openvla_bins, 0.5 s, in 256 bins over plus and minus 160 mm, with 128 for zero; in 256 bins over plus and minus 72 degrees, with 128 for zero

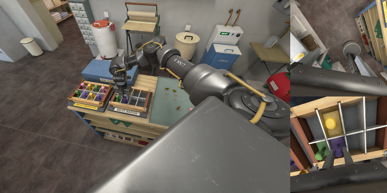R -150 6 817, 0 61 80, 97 18 -13, 28. L -603 201 159, 0 61 80, 81 -47 36, 110. Base. Head -36 53. Camera 1607, 0 -61 -80

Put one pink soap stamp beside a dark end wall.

128 119 117 128 128 128 85 128 128 128 128 128 128 255 128 128 128 128 128
